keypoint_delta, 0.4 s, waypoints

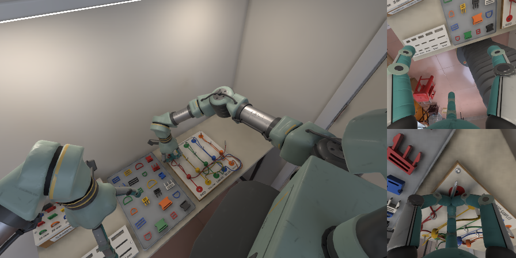R -108 760 512, 14 99 -3, 64 -7 76, 0, tips 0 -10 133, 8 4 132, -4 3 133. L -207 467 135, 0 100 0, 62 0 78, 142, tips 0 82 147, 71 -41 147, -71 -41 147. Base. Camera 1537, 0 73 69, 100 1 0

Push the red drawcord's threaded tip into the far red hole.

R500500500491500490508498510t500494500i506504501m491505500 L500500500499500500499500500 B500500500
